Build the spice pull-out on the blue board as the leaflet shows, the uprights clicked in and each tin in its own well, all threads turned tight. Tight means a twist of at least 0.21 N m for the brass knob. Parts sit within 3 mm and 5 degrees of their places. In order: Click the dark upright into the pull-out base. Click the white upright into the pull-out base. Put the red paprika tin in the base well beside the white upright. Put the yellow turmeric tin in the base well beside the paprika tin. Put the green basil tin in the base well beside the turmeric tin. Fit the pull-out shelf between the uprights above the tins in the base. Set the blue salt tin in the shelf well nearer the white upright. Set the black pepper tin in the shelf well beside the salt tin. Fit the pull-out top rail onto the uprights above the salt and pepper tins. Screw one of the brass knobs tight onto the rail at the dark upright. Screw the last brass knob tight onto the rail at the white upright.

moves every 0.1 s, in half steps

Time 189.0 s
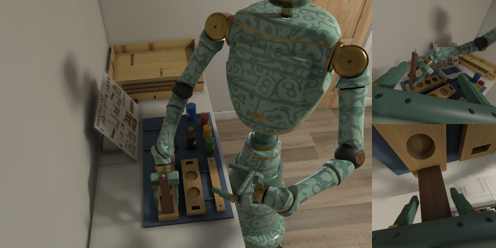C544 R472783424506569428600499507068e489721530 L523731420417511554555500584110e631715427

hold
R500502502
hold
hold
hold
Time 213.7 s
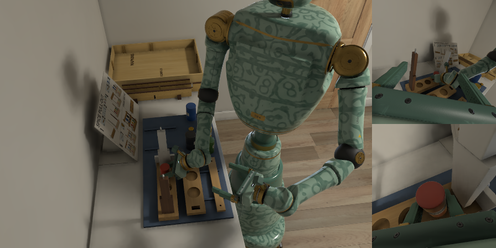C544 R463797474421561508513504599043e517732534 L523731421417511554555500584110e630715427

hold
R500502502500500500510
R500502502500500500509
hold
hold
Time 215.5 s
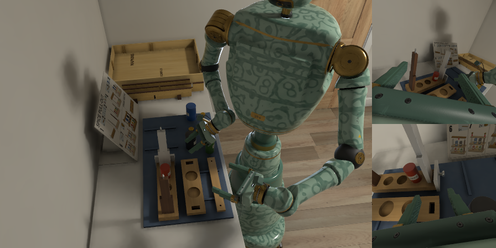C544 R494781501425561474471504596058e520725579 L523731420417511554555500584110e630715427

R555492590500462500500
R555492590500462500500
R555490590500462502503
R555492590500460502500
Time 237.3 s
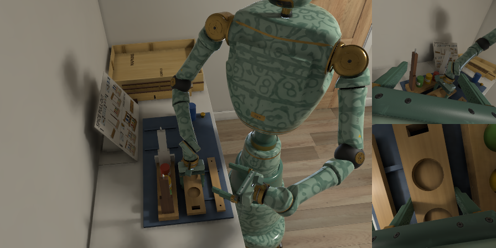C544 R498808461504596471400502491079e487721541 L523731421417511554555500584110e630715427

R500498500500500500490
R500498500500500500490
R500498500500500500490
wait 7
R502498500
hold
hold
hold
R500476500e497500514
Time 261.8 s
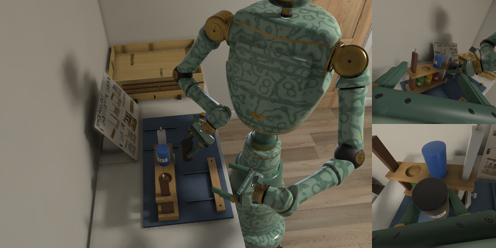C544 R490761472430558459452504588053e490721556 L523731421417511554555500584110e630715427

R495456410
R491458410
R483460413
R457472428e476484441
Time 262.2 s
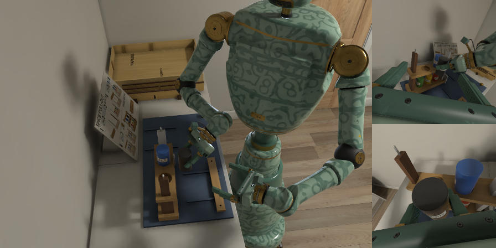C544 R488752453430558459452503587053e492724540 L523731420417511554555500584110e630715427

R432486447498498500500
R417498471
R416508487
R442518498
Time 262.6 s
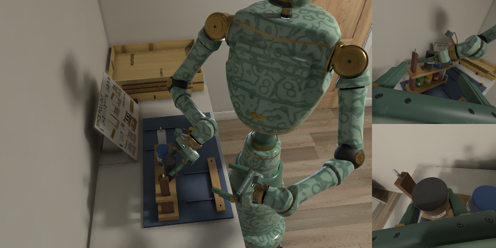C544 R471751444430558458451504587053e482717535 L523731420417511554555500584110e631715427

R470524501
R490518504
R498506502
hold
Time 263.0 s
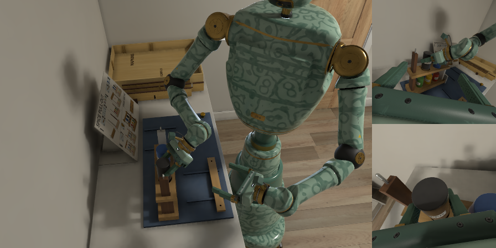C544 R467755444430557457451504587053e481716535 L523731420417511554555500584110e631715427

hold
R500502502
R500506502
R500512502
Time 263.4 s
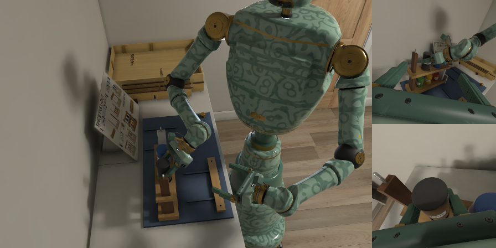C544 R467756444430557457451504587053e481716536 L523731420417511554555500584110e631715427

R502518502
R502516500
R502512500
R500512500
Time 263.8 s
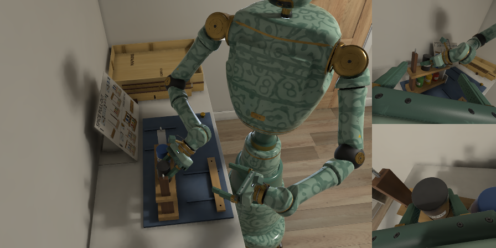C544 R468760444430558458451504587053e481716535 L523731420417511554555500584110e631715427

R500510502
R500504502
hold
hold
R500504502500500500510
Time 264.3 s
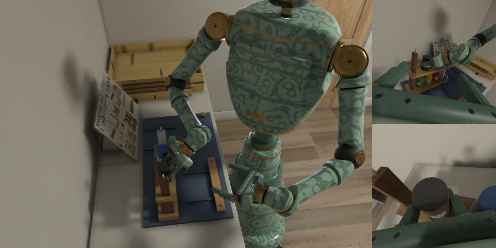C544 R467760444430557457451504587053e482717535 L523731420417511554555500584110e631715427

R500504502500500500509
R500502500
hold
hold
hold
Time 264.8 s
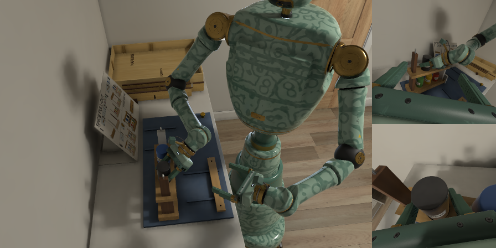C544 R467761444430557457451504587062e482717535 L523731421417511554555500584110e631715427

R514486509
R527472517
R543458526
R555454530500498500500
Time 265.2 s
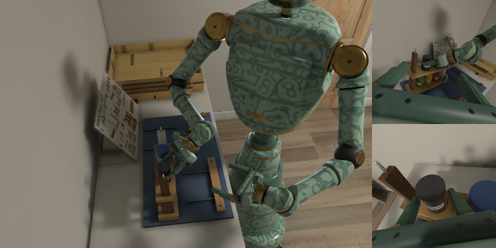C544 R473755447430558457451504587062e483718538 L523731420417511554555500584110e631715427

R569478531502482500500
R579508529502464500497
R581536527502450500500
R579556523502442498500
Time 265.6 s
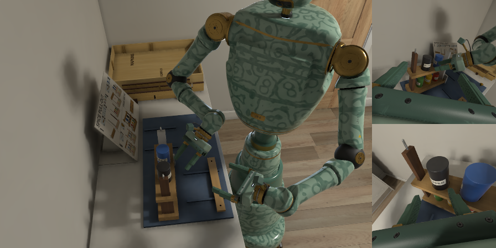C544 R489756454442558443432503573059e481717546 L523731421417511554555500584110e631715427

R581566523504438498500
R581566525504438498500
R581566525504438496500
R581566527504438496497e478478495
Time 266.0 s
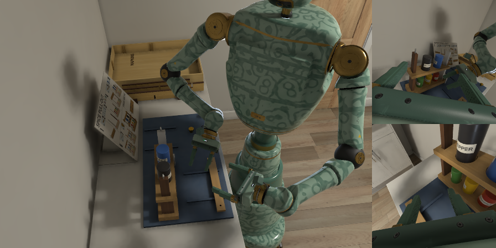C544 R507770459473560424407502536059e475711550 L523731421417511554555500584110e631715427

R579568527504440498500e484486487
R575572527504444498500e495496484
R559574522504456498500
R539574518502470498500
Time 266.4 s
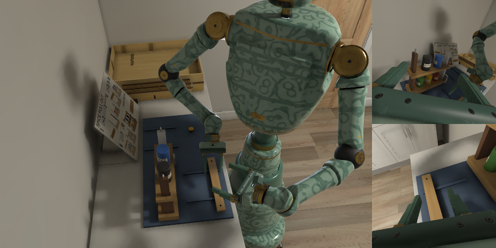C544 R523785464503561421400502498056e475711547 L523731421417511554555500584110e631715427

R520562511502484498500
R508544504
R502524502500498500500
hold
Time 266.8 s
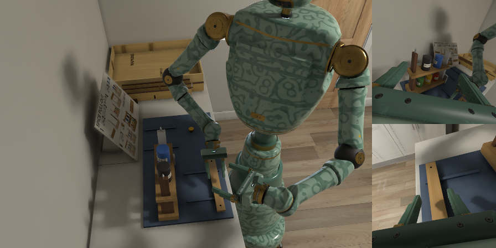C544 R525795465509562422401503491056e479715545 L523731421417511554555500584110e631715427

hold
hold
hold
R498514500
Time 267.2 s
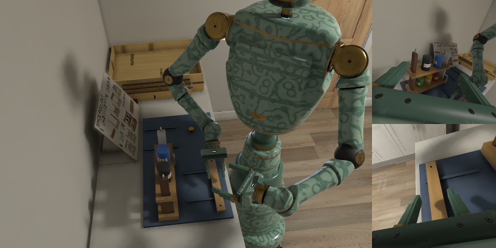C544 R525796465510562422401503490056e479715545 L523731421417511554555500584110e631715427

R498528500
R500536500
R500536500
R500532502
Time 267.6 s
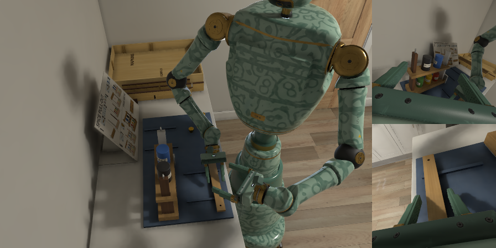C544 R525803465510562422401503490056e483718544 L523731421417511554555500584110e631715427

R500526500
R500516502502500500500
hold
hold
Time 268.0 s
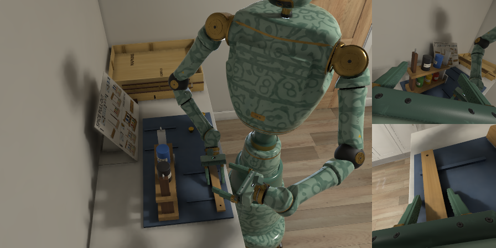C544 R525807465510562422401503490056e485719543 L523731421417511554555500584110e631715427

R500498500500500500460
R500498500500500500460
R500500500500500500460
R500500500500500500490
R500500500500500500490
R500500500500500500490
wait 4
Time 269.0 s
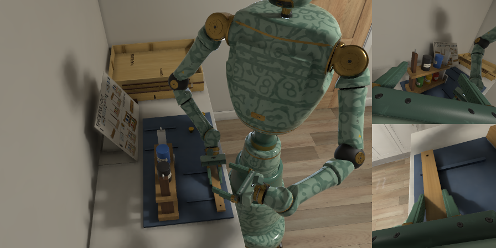C544 R525806465510562422401503490035e485719543 L523731421417511554555500584110e631715427

R500478500
R500454500
R500428498
R500410498e454460510
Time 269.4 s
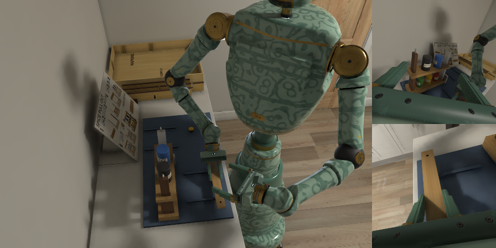C544 R525797465510562422401503490035e479715545 L523731421417511554555500584110e631715427

R500398500e452454508
R496394498498500500500e454452510
R486394495
R476398495
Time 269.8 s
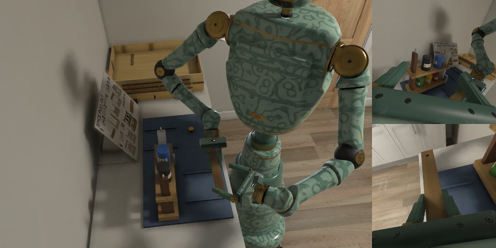C544 R524775465510562422401503490035e469705548 L523731420417511554555500584110e630715427

R464402491
R450408488
R438414488
R433420485
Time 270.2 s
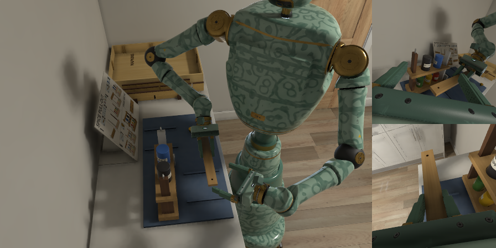C544 R515757464510562422401503490035e460690552 L523731421417511554555500584110e630715427

R429424485500502500500
R427424485
R427424485
R425426485
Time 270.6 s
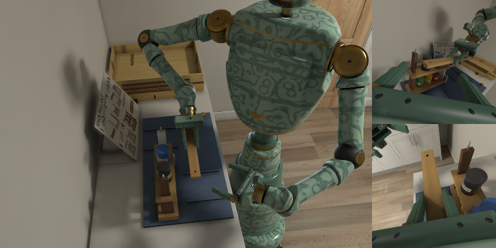C544 R500740461510562422401503490035e455674558 L523731421417511554555500584110e630715427

R416440487
R408456486
R406478488
R412500491
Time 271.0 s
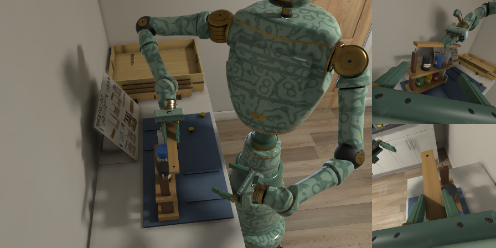C544 R478728458510562422401503490035e454663564 L523731421417511554555500584110e630715427

R444520496
R476530499500502502500
R494522502
hold
